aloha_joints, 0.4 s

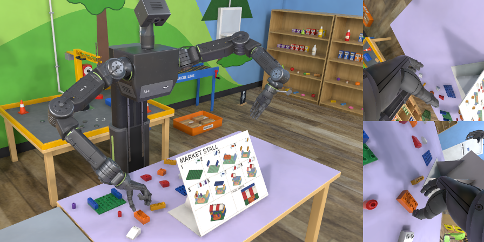R joints 30 70 -64 88 124 -35 -116, 449 -343 60, 40 -1 -91, 3 100 0, 46, tips 13 10 105, 20 68 105, 5 69 105, -8 34 56, -18 33 50. L joints 122 50 -146 80 141 -81 120, 497 310 301, 2 -80 -60, 53 -50 69, 81, tips 13 10 103, 18 -89 104, 3 -90 105, -11 -90 102, -24 -88 86. Torso joints 774. Base. Camera 1355 -1003 865, -67 64 -37, 68 73 3
[2.132, 0.878, -2.545, 1.388, 2.463, -1.406, 2.098, 1.00, 0.013, 0.010, 0.103, 0.018, -0.089, 0.104, 0.003, -0.090, 0.105, -0.011, -0.090, 0.102, -0.024, -0.088, 0.086, 0.526, 1.223, -1.122, 1.531, 2.161, -0.613, -2.031, 0.57, 0.013, 0.010, 0.105, 0.020, 0.068, 0.105, 0.005, 0.069, 0.105, -0.008, 0.034, 0.056, -0.018, 0.033, 0.050, 0.774, 0.000, 0.000, 0.000]

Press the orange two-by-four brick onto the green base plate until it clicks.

[2.132, 0.878, -2.545, 1.388, 2.463, -1.406, 2.098, 1.00, 0.013, 0.010, 0.103, 0.018, -0.089, 0.104, 0.003, -0.089, 0.105, -0.011, -0.090, 0.102, -0.024, -0.088, 0.086, 0.506, 1.196, -1.115, 1.498, 2.174, -0.591, -2.075, 0.56, 0.013, 0.010, 0.105, 0.020, 0.068, 0.105, 0.005, 0.069, 0.105, -0.009, 0.034, 0.055, -0.018, 0.033, 0.050, 0.774, 0.000, 0.000, 0.000]
